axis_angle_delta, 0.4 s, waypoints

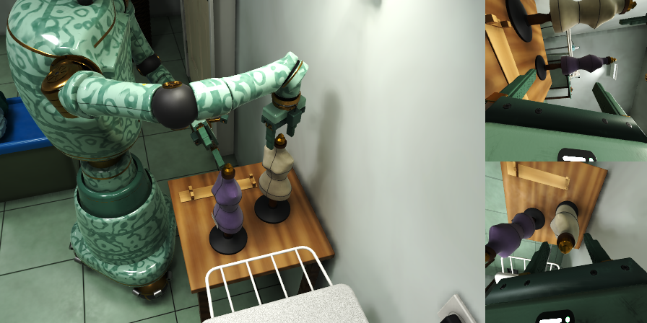R 576 -243 319, 0 -1 -100, 77 64 -1, 66. L 396 -118 128, 35 -94 -2, -32 -14 94, 110. Base. Camera 429 -1039 1093, 4 68 -74, 100 -3 3

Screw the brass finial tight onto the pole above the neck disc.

right position: -0.1 0.1 3.2; rotation: -0.21 -0.96 -0.19 0.2; gripper: 6.6
left position: 0.0 0.0 0.0
base: 0.0 0.0 0.0
